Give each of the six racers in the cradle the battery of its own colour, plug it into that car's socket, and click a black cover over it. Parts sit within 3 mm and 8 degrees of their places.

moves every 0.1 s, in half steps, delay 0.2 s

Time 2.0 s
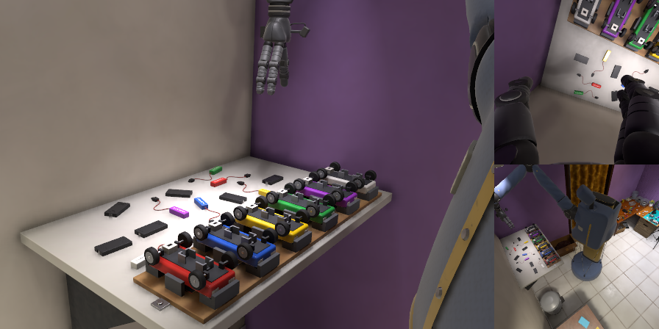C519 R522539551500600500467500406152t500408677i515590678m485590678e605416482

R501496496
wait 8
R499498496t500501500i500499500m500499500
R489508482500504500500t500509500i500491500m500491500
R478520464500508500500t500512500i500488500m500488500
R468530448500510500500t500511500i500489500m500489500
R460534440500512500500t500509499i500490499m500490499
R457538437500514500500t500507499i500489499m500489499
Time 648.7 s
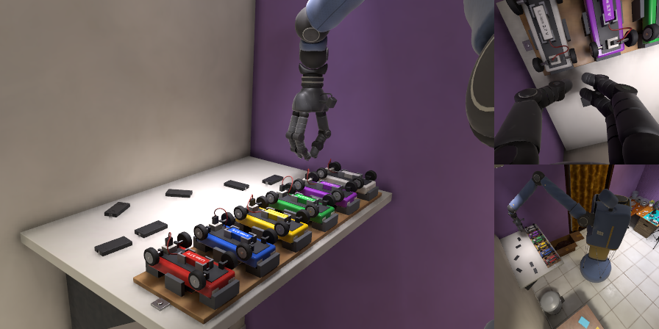C519 R543584533501600493423497437014t500481677i515518678m485517678e589432452

R483492487506478502500
R494496492
R501498496
hold
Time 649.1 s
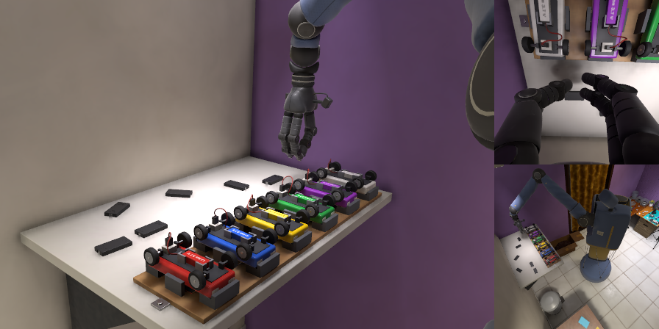C519 R537583529501600500439501421014t500481677i515518678m485517678e587428450

hold
hold
hold
hold
hold
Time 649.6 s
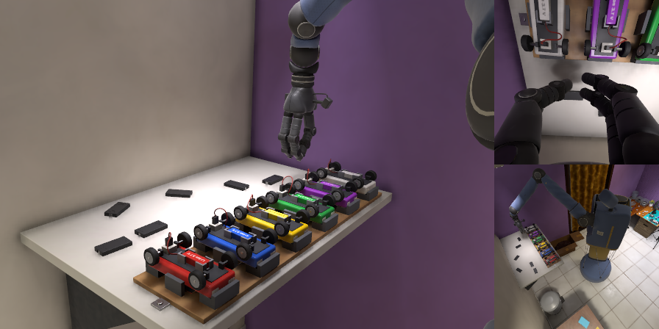C519 R537583529500600500439500421014t500481677i515518678m485517678e588428450

Rt500496502i500503501m500504502
Rt500479506i500520505m500522506
Rt500453507i500541505m500544506
Rt500440501i500561500m500563500
Rt500449495i500550496m500550496
Rt500470493i500536494m500534493
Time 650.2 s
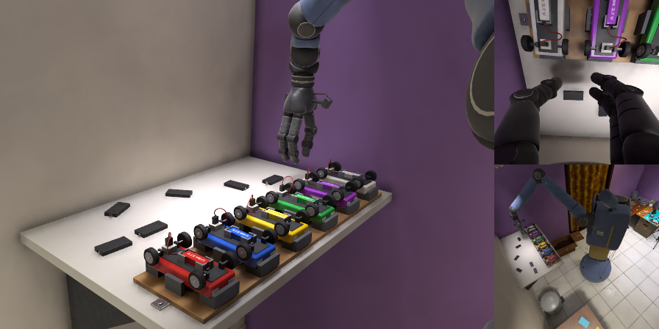C519 R537583529500600500439500421093t500440684i515554684m485556685e588428450

Rt500484494
hold
Rm500503499
R498496499502510501500t500508500i500492499m500492500
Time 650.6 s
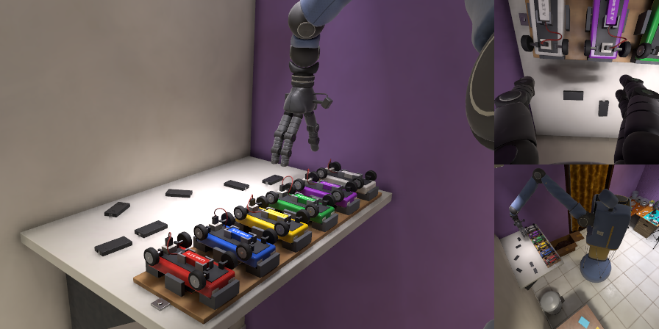C519 R537583529500600500439500421152t500408676i515590679m485589678e588428450

R492496506502526501500t500513500i500489499m500488500
R483498514500544500500t500513500i500490499m500489500
R477500520500562500500t500510499i500490499m500490499
R472500525502574501500t500507500i500488500m500489500e498548533
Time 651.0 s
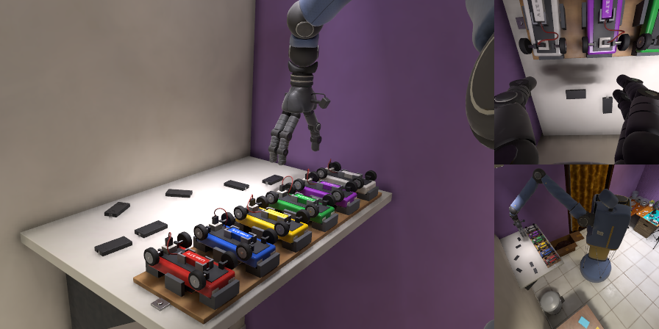C519 R536583531501600500425501434137t500419677i515579678m485579679e589431451

R469498526502580501500t500506500i500488500m500489500e498552535
R469496526501584502500t500506500i500488500m500488500e497556537
R471498527501584502500t500507500i500488500m500489500
R471504527500582500500t500507500i500488500m500489500
